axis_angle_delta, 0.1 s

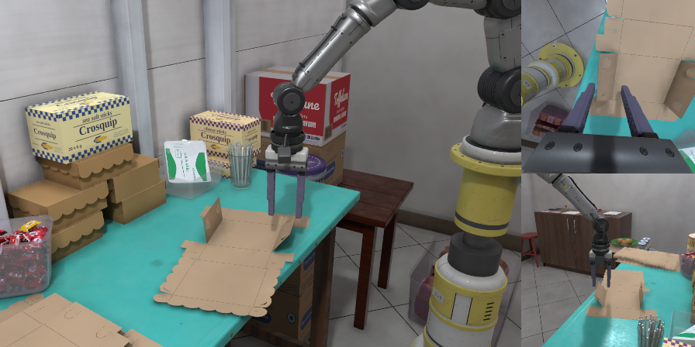R 453 -51 70, 0 0 -100, 89 -45 0, 46. Camera 732 790 510, -24 -90 -37, -97 26 1

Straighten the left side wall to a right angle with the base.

position: -0.3 0.0 -1.3; rotation: -0.27 -0.96 0.03 0.1; gripper: 5.2
